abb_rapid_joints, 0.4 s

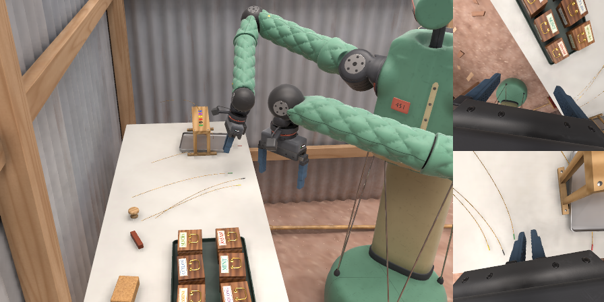R joints 36 104 -55 137 67 -67 86, 473 -564 882, 22 -19 -96, -66 -75 0, 12. L joints 94 15 -80 88 -87 101 -106, 783 -115 1092, 0 0 -100, 0 -100 0, 110. Torso joints 616. Camera 1665 442 1740, -67 -56 -49, -65 76 0
T_ROB_R: MoveAbsJ [36.3,104.4,-54.7,136.9,66.5,-67.0,85.6], vmax, fine, tool0;
T_ROB_R: g_MoveTo 11.9;
T_ROB_L: MoveAbsJ [93.9,15.2,-80.1,88.2,-86.8,100.9,-106.5], vmax, fine, tool0;
T_ROB_L: g_MoveTo 110.0;
Set_torso [616.0];

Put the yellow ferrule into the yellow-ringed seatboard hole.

T_ROB_R: MoveAbsJ [37.2,87.8,-47.7,130.6,75.3,-82.2,82.9], vmax, fine, tool0;
T_ROB_L: MoveAbsJ [93.9,15.3,-80.0,88.3,-86.8,100.9,-106.4], vmax, fine, tool0;
